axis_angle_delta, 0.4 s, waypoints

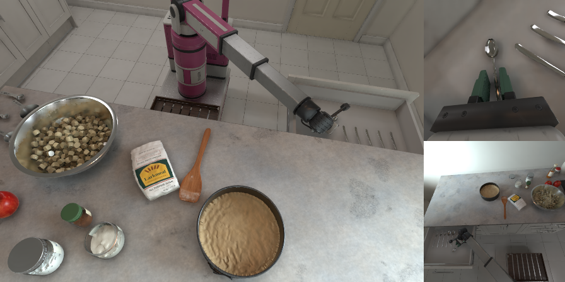R 525 803 25, -58 47 -67, 63 78 0, 21. Camera 1256 386 857, -54 -8 -84, -19 98 2

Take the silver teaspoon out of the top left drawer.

position: 0.0 0.0 -0.4; gripper: 0.0
